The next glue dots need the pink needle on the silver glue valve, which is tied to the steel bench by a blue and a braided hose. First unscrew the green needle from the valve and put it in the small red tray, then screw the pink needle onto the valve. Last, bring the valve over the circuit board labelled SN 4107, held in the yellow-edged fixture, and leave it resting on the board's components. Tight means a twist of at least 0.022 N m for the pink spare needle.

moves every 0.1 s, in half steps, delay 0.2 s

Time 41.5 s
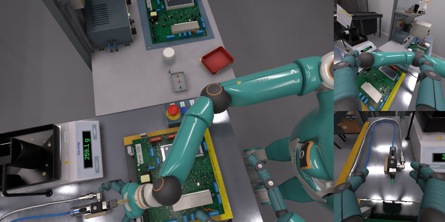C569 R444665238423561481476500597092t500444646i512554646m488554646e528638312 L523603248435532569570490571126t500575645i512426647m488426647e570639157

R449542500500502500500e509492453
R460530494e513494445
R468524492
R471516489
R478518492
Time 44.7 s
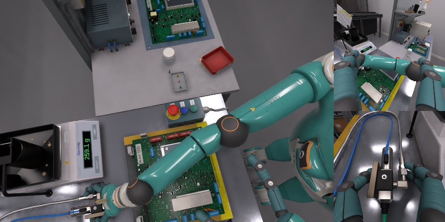C569 R427680237423561481477500597065t500459645i512540646m488543647e536635286 L523603248435532569570490571126t500575645i512426647m488426647e570639157

R513436506 L500512500491502505500t500489500i500511500m500511500
R518414504 L500516500487502506500t500491500i500511500m500511500
R525402504500496500500 L501520497482502508500t500493500i500511500m500511500
R537402511500488500500 L499522496480502509500t500494500i500511500m500511500
R550416517502480499500 L499524498482504508500t500494500i500511500m500511500
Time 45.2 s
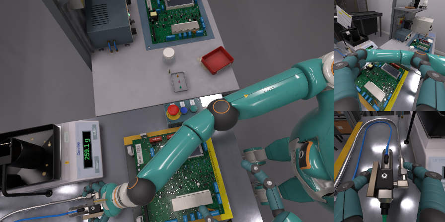C569 R430668238423561482477500597064t500459645i512538646m488544647e530633299 L522606247434535567571498570106t500562646i512439647m488439647e571638156

R562434521502472499500 L499524498482504508500t500494500i500511500m500511500
R571454523502466499500 L499524498480504509500t500493500i500511500m500511500
R573472522502464499500 L499524498480504509500t500492500i500511500m500511500
R570482521502462499500e503512579 L499524498480502509500t500491500i500505500m500505500
R568486520502462499500e507512571 L499524498480502509500t500491500i500505500m500505500
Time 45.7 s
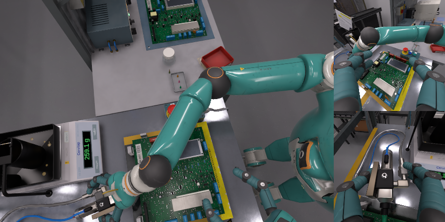C569 R444648242428562467457499590064t500459645i512537646m488544647e525627322 L522613246433541562573517567079t500553646i512456647m488456647e572637154

R566484520502462499500e510504568 L499522498480504509500t500491500
R566482520502462499500e513498563 L499522498480504509500t500500499i500501500m500501500
R568486520502462499500e514498561 L499524498482502508500t500492499i500508499m500508499
R568486520502462499500e515496556 L499524498482502508500t500496500i500501500m500501500
R566488520502462499500 L499524498480504509500t500491499i500506499m500506499
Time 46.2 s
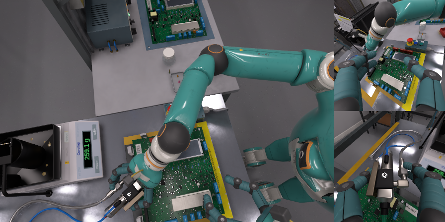C569 R463645247444563447429496571064t500459645i512537646m488544647e527629342 L521619246432547556573535559060t500541646i512464647m488464647e572636153

R566484520500462500500 L499522498480504511500t500499500i500497500m500497500
R566488520502462499500 L501524497480504509500t500501500
R566488520502462499500 L499524496480504509500
R566488520502462499500 L499524498480502509500
R566488520502462499500 L499526498482502508500
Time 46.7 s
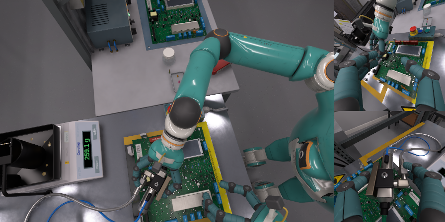C569 R480643251462564433411495545064t500459645i512537646m488544647e532628355 L521625245429550550571550550051t500535645i512467646m488467646e573635153

R566488520502462499500 L499524498482504508500
R565488518504462499500i500478496m500472495 L499522498482504508500
R560490516504466499500 L499518498484502508500
R551490513501472497500 L501516497487502506500
R535492511501478497500 L502512499491502505500
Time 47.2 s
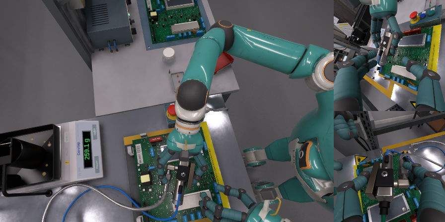C569 R500640257490567426401494509064t500460645i512537646m488544646e535629362 L520633244426553542567565536055t500537645i512465646m488465646e573634153

R521496506500486500500 L500506500494500502500
R509498503i500485496m500469495 L500502500
R504498501499496498500t500527492i500502500m500461493
R503496501499496498500i500505502
hold
